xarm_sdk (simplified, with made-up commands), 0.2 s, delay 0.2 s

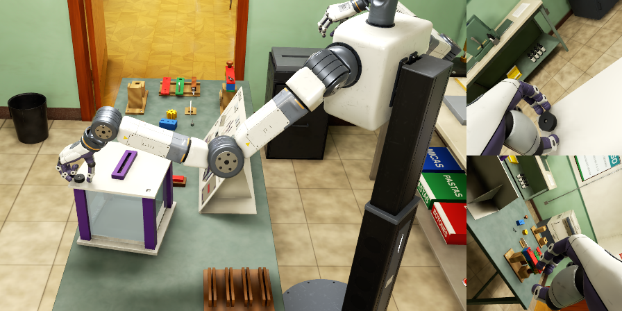R 428 -380 424, 42 -10 -90, 52 84 15, 22, tips 15 28 124, 24 65 125, 6 66 125, -10 41 66, -21 39 59. L 523 701 241, 0 -1 -100, -85 -52 1, 39, tips 15 -19 124, 24 -73 125, 6 -74 125, -10 -40 66, -21 -39 60. Base. Camera -586 1364 1134, 54 -64 -54, -75 -66 5
right.set_servo_cartesian([428.2, -380.2, 423.9, 170.6, 24.1, 144.3])
right.set_gripper_position(195)
right.move_thumb(14.9, 28.3, 124.4)
right.move_index(23.9, 65.2, 125.2)
right.move_middle(6.0, 65.6, 124.9)
right.move_ring(-10.0, 40.7, 65.8)
right.move_little(-21.5, 39.3, 59.2)
left.set_servo_cartesian([523.1, 700.8, 240.9, 179.5, -0.6, -58.6])
left.set_gripper_position(349)
left.move_thumb(14.7, -19.4, 124.4)
left.move_index(23.5, -73.4, 125.1)
left.move_middle(6.5, -74.2, 125.1)
left.move_ring(-9.8, -40.5, 65.9)
left.move_little(-21.0, -39.2, 59.6)
base.move(0.0, 0.0, 0.0)

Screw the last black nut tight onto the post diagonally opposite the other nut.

right.set_servo_cartesian([428.7, -380.2, 423.8, 170.6, 24.1, 144.3])
right.set_gripper_position(197)
right.move_thumb(14.6, 27.5, 124.6)
right.move_index(23.9, 65.1, 125.2)
right.move_middle(5.9, 66.3, 124.9)
right.move_ring(-10.0, 40.6, 65.3)
right.move_little(-21.2, 39.3, 59.2)
left.set_servo_cartesian([524.0, 701.6, 240.4, 179.6, 0.0, -9.6])
left.move_thumb(14.8, -19.5, 124.4)
left.move_index(23.5, -73.5, 125.1)
left.move_middle(6.5, -74.3, 125.0)
left.move_ring(-9.8, -40.5, 66.1)
left.move_little(-21.5, -39.3, 59.1)
